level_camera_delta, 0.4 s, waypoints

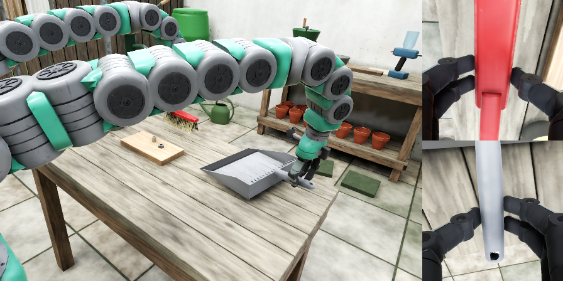R 272 454 664, -8 99 9, 76 0 65, 15, tips 0 -17 145, 12 16 146, -12 16 146. L -125 417 1056, 0 100 0, -62 0 -79, 30, tips 0 24 145, 12 -23 146, -12 -23 146. Camera 519, 3 46 89, 100 -6 0

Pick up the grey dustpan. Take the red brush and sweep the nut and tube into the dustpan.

R450498501500490501485t500529483i500477489m500477489 L447483457499445497486t500469486i500524491m500524491
